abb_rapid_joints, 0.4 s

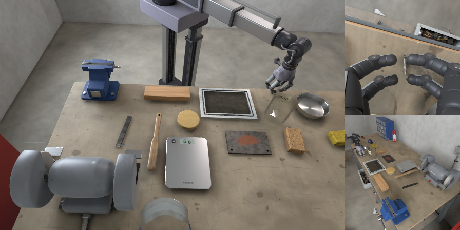R joints -88 169 197 0 -90 -64, 83 845 32, 0 0 -100, -88 48 0, 14, tips 18 -15 131, 18 15 131, -18 15 131, -18 -15 131. Torso joints 791. Camera 1013 1024 796, -45 -42 -78, -72 70 4
MoveAbsJ [-87.7,168.9,197.2,0.0,-90.1,-63.7], vmax, fine, tool0;
g_MoveTo 14.4;
Set_thumb [18.4,-15.4,130.6];
Set_index [18.4,15.0,130.6];
Set_middle [-18.4,15.0,130.6];
Set_ring [-18.4,-15.1,130.7];
Set_torso [791.2];

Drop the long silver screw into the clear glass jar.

MoveAbsJ [-88.1,170.7,199.0,0.1,-90.1,-63.3], vmax, fine, tool0;
Set_thumb [18.4,-15.8,130.6];
Set_index [18.4,15.5,130.8];
Set_middle [-18.4,15.5,130.8];
Set_ring [-18.4,-15.6,130.8];
